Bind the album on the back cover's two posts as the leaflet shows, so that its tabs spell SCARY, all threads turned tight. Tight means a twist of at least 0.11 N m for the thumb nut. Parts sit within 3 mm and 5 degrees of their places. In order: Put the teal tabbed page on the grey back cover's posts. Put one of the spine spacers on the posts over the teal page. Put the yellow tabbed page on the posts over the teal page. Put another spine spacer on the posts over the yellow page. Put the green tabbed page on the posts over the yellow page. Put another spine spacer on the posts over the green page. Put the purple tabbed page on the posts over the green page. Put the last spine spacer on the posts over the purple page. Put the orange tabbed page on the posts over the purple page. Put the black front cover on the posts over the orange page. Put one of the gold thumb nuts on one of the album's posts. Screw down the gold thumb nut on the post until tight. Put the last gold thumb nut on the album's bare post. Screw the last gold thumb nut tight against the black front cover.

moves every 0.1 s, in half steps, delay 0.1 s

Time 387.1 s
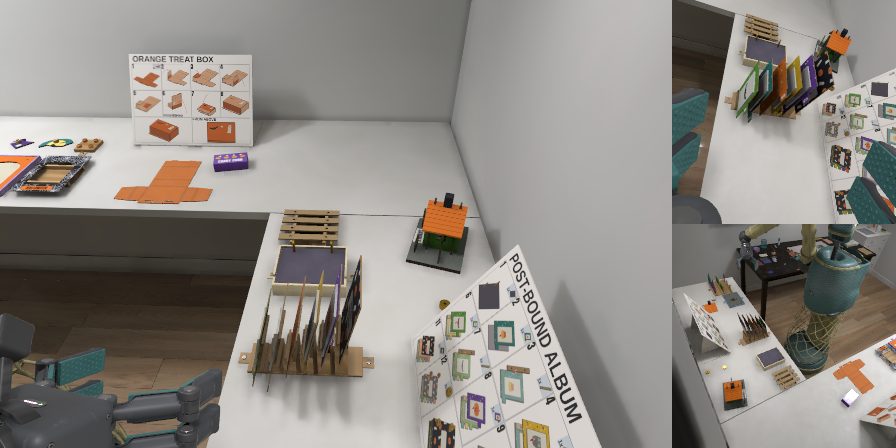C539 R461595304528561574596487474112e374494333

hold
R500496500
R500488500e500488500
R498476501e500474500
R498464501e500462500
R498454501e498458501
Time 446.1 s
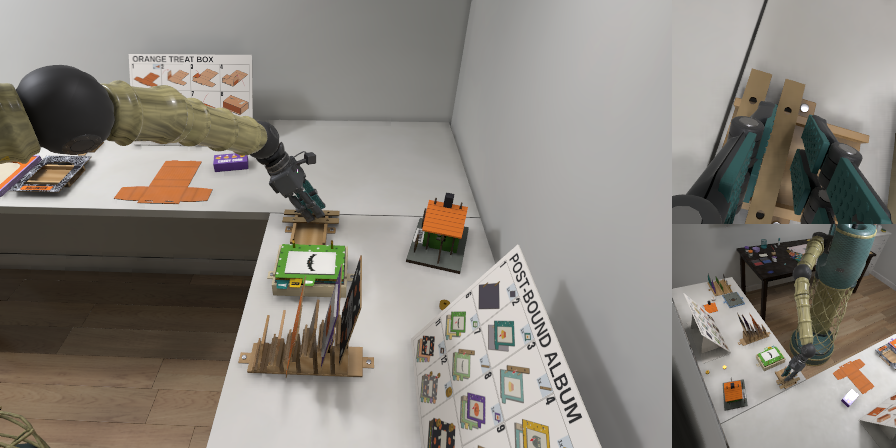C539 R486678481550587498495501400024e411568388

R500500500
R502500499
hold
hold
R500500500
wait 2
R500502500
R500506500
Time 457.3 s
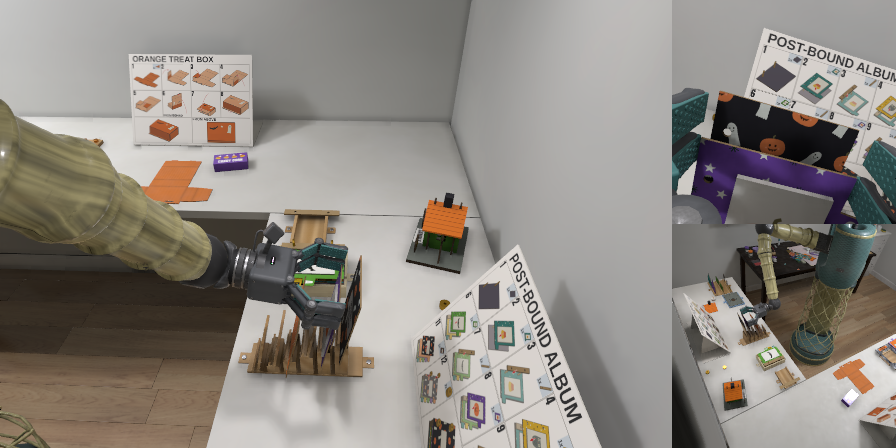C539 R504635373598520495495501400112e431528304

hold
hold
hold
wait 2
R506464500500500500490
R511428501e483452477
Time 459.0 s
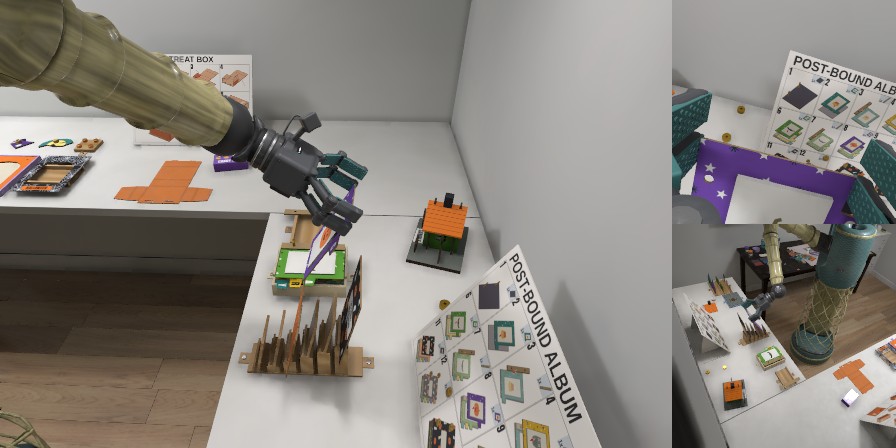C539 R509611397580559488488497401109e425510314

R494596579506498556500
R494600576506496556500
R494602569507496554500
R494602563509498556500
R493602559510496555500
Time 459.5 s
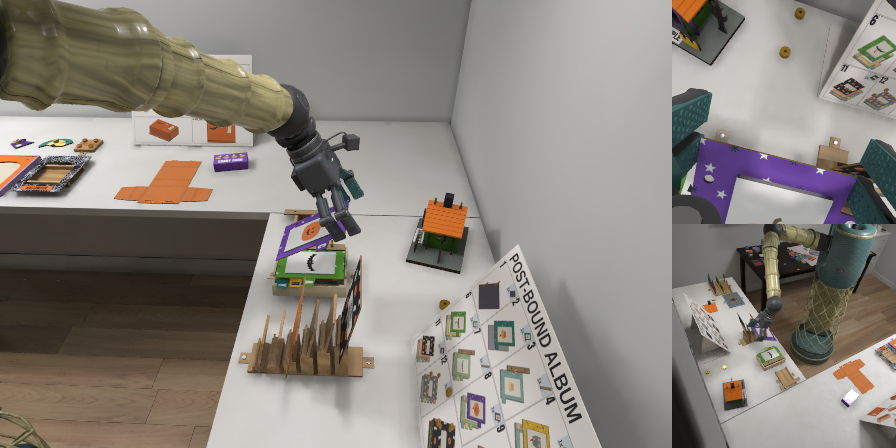C539 R507637417539592493491496400109e432534329

R493600553510496552500
R494598548508498543500
R495592544505498533500
R498578531503500519500
R499564520
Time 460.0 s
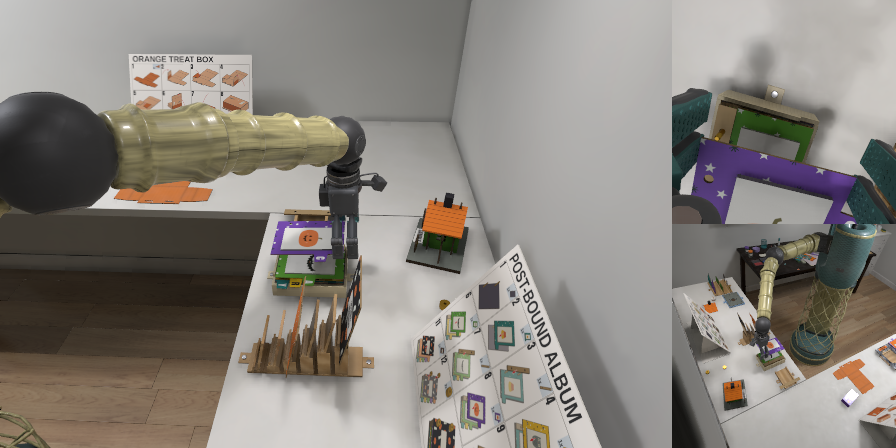C539 R506663431500600500495500400109e431566347

R501544507
R500530503
R500514500
hold
hold
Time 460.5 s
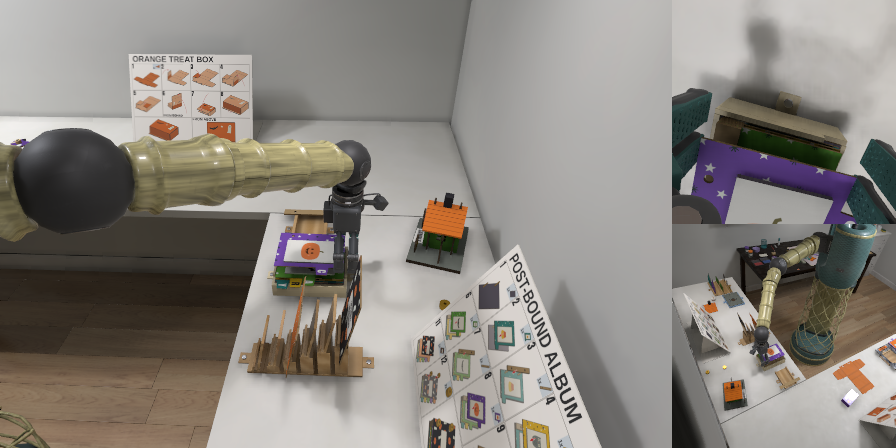C539 R506672433499600501494501400109e430571350

hold
hold
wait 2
R497502500499500498500
R497504500
R498508501499500498500
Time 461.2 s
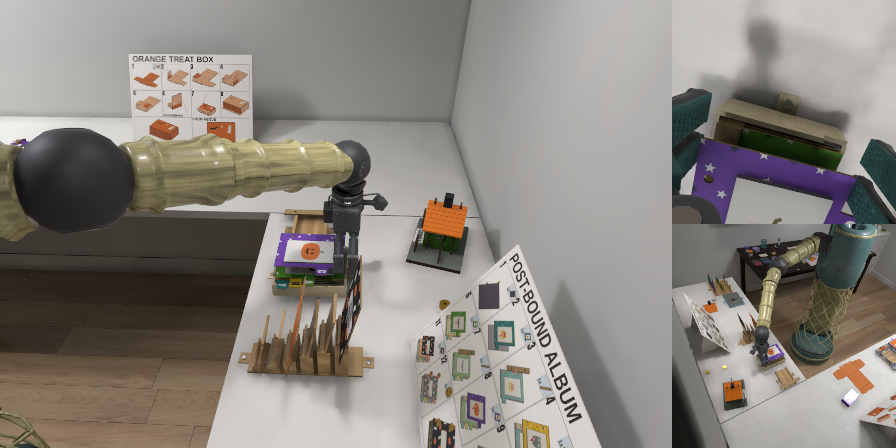C539 R506672433500600500494500400109e430571350

R500508500
R500508500
R500504500
R498506501
R498506501
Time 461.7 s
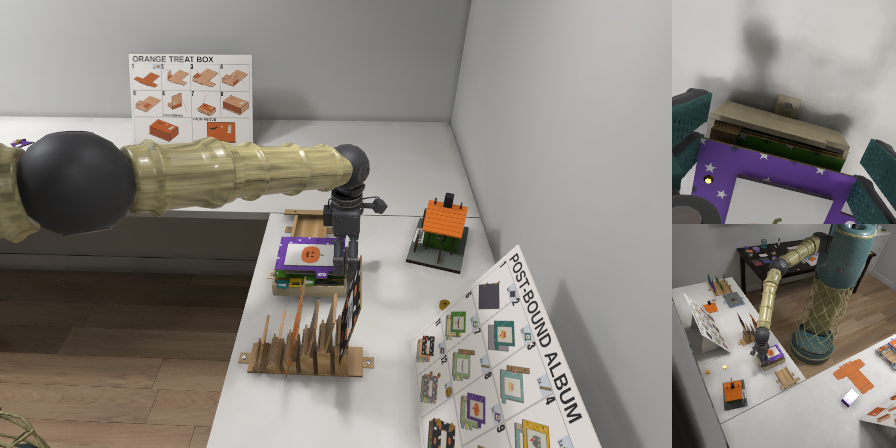C539 R506674433500600500494500400109e430573351

R497508500
R497506500
hold
R498502501
hold
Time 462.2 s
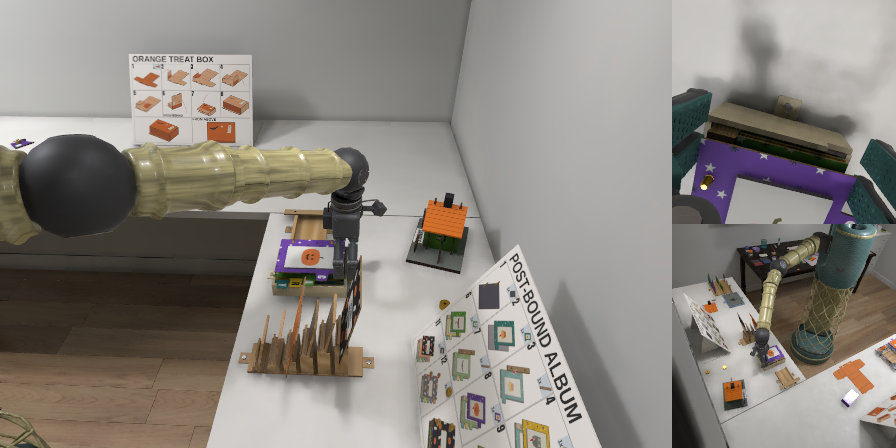C539 R506676433500600500494500400109e430574351

R498504501
R500506500
R498506501
R498502501
hold
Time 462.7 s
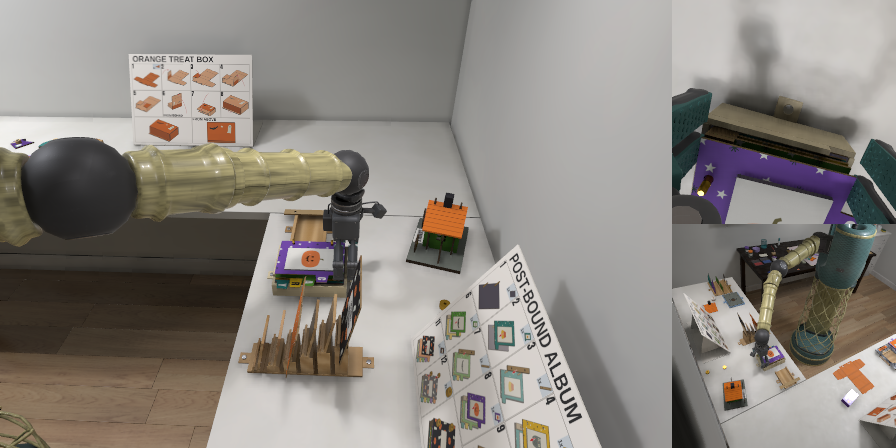C539 R506678433500600500494500400109e430575352

hold
R500498500502500499510
hold
R500500500500500500500
R497500500
hold
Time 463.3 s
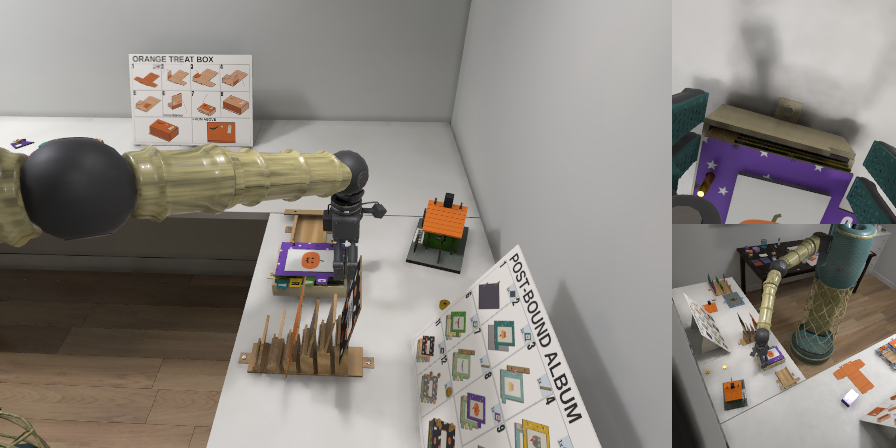C539 R506678433500600500494500400112e430575351

hold
hold
hold
hold
R500468503500500500460
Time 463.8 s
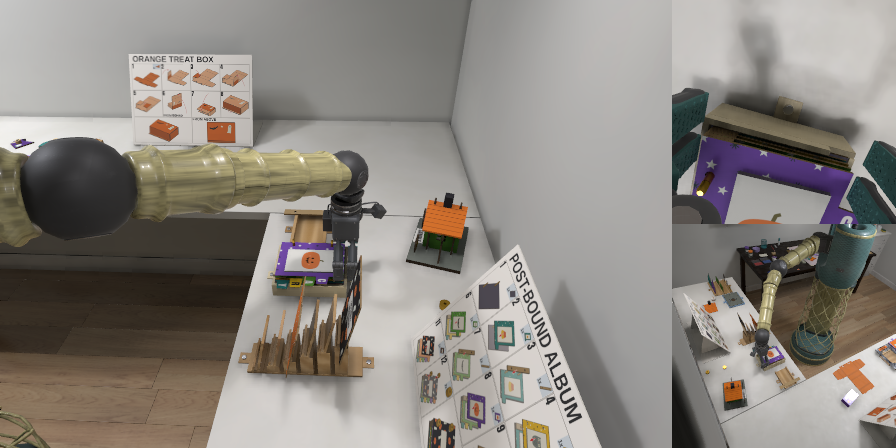C539 R506678433500600500494500400112e430575351

R499438511499500498460
R491430539498500491460
R480446572496498483460
R471470599493496477460
R467490608493496474464
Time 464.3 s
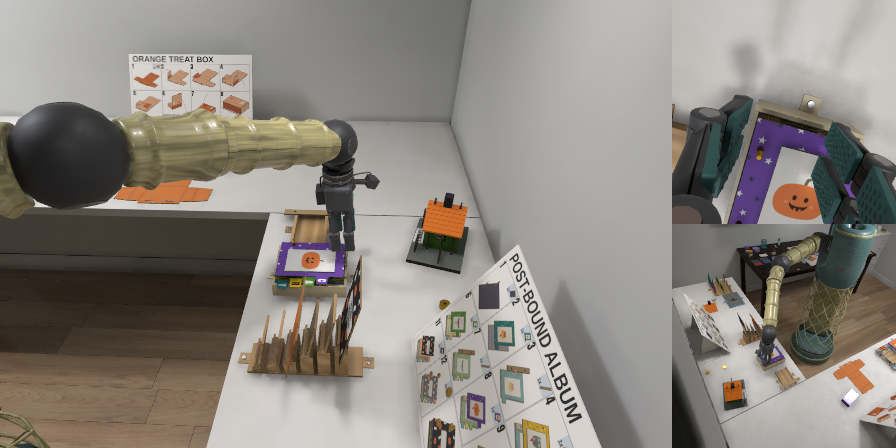C539 R503664446511599497496498400049e427565359

R462506609496498471500
R458508608499500469500
R455512604501500467500
R453516601502500469500
R456524590505500472500
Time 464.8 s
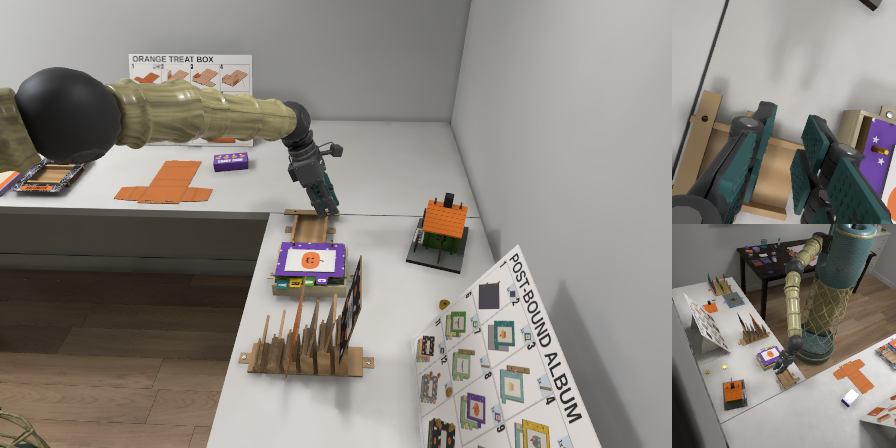C539 R492667474537593496495497400024e416565381

R463532577504502478500
R475538556504502483500
R483542538502500490500
R494534521500500494500
R497526508
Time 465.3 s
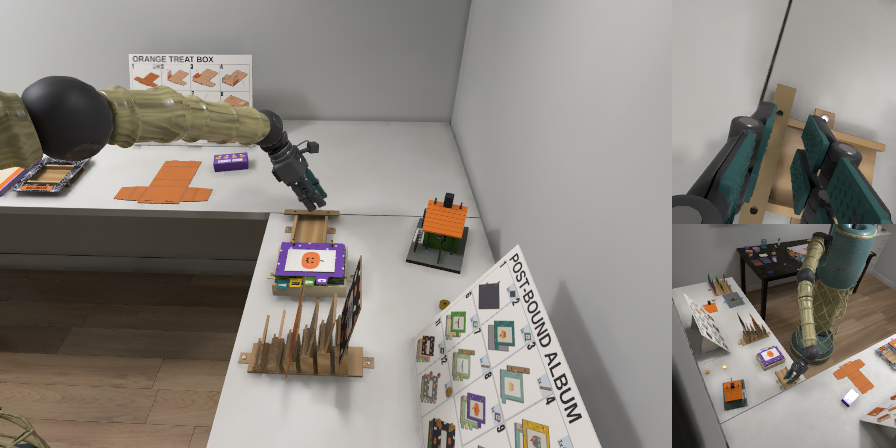C539 R486676488549587497494500400024e405576394

R500510503502500499500
hold
hold
hold
R500502500
R500504500
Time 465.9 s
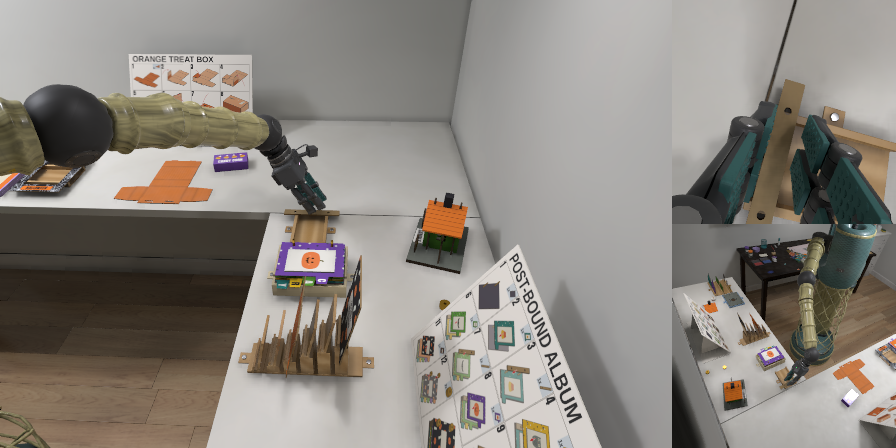C539 R486678489549587498494501400024e405577395

R500508500
R500510500
R500512500
R500510500
R500510500
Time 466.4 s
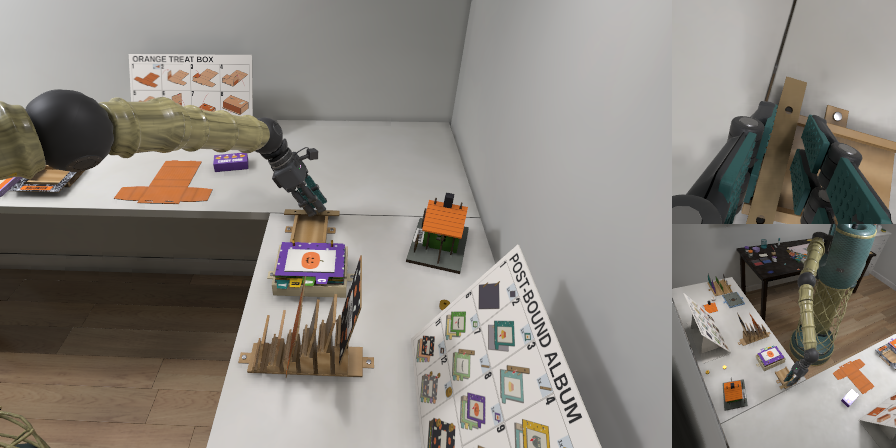C539 R486680489549587498494501400024e404580395

hold
R497502500
hold
R498498501500500500488
R500500500
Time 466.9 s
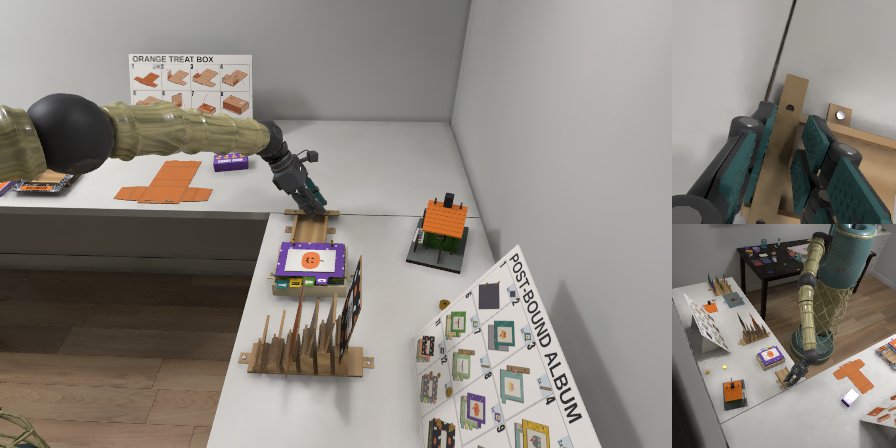C539 R486681489549587498494501400024e404580395

hold
R500500500
hold
hold
R498500501500500500490
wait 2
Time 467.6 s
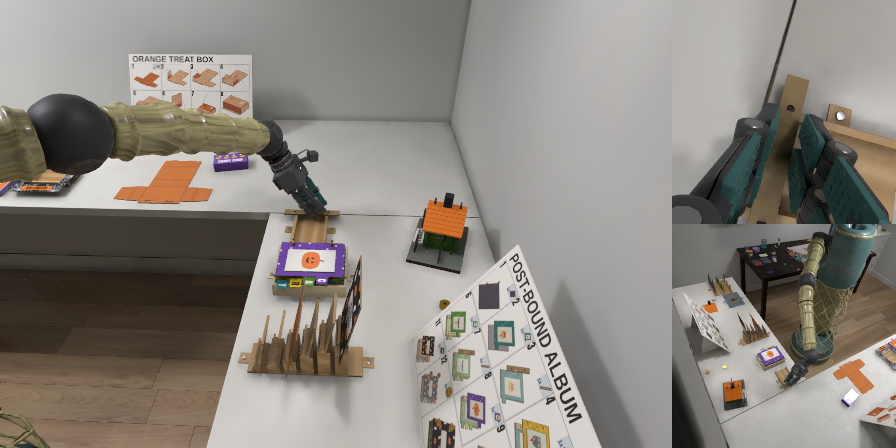C539 R486681489549587498494501400019e404581396

hold
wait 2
R502464499
R503430492497502503500
R507418457492504509500
R506436415490502516500
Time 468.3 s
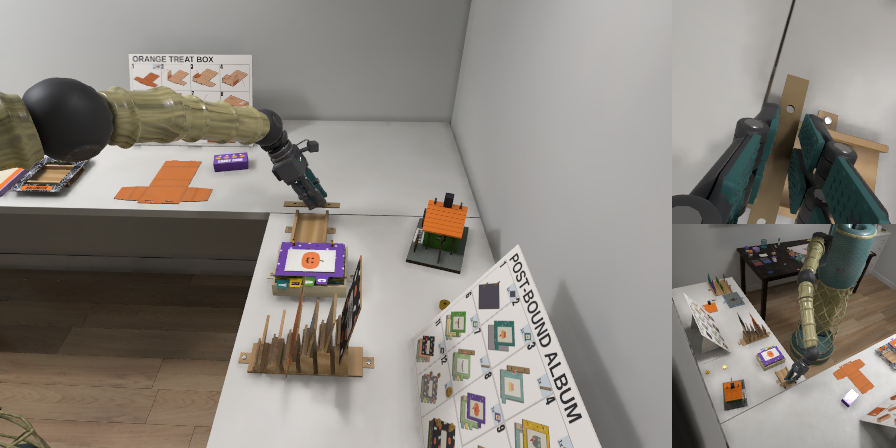C539 R487670486547588495493498400019e408570392

R510454389490502516500
R510470377492502515500
R507482383498500504500
R506488397506498492500
R503498415510498487500
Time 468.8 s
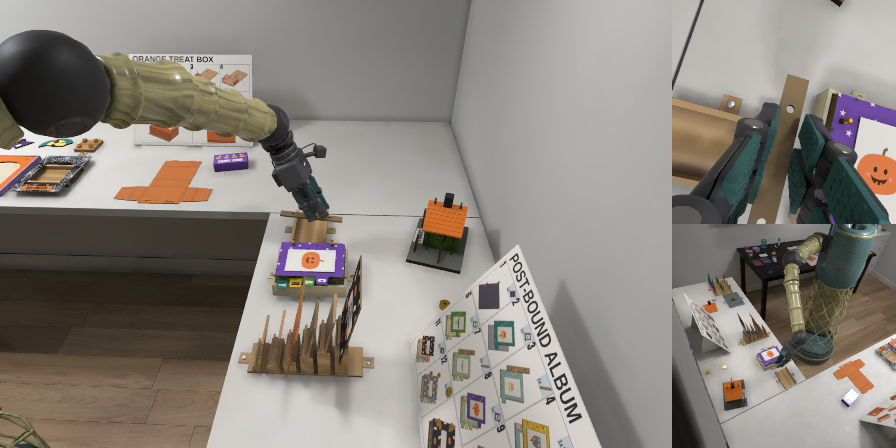C539 R489663457543590494494496400019e423548366

R502508432510498487500
R499514453506500492500
R499512472502500496500
R500506487
hold
